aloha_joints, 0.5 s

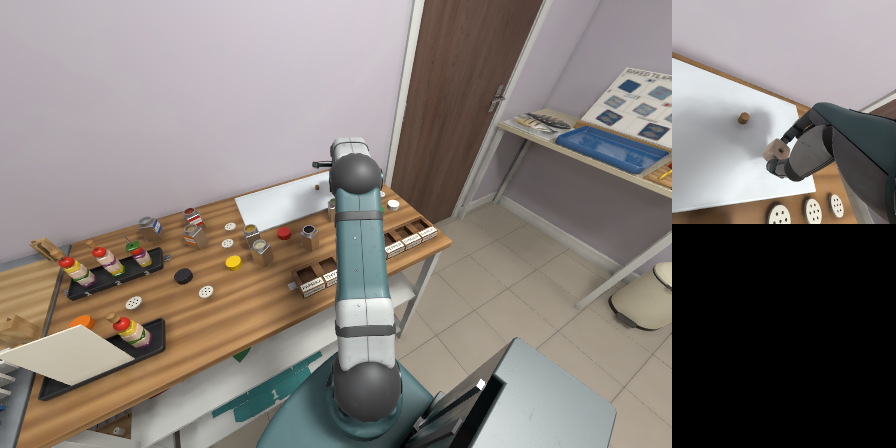R joints 39 46 69 27 7, 633 -442 931, 5 5 -100, 71 -70 0, 14, tips 15 26 125, 15 66 126, 7 44 65. Torso joints 565. Base. Head -42 44. Camera 1 118 1521, 54 -48 -69, -67 -74 0
[0.683, 0.808, 1.208, 0.472, 0.117, 0.14, 0.015, 0.026, 0.125, 0.015, 0.066, 0.126, 0.007, 0.044, 0.065, 0.565, 0.000, 0.000, 0.000, -0.731, 0.767]

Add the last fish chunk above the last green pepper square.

[0.512, 0.644, 1.427, 0.422, 0.118, 0.00, 0.016, 0.036, 0.122, 0.016, 0.057, 0.123, 0.007, 0.045, 0.063, 0.565, 0.000, 0.000, 0.000, -0.731, 0.767]
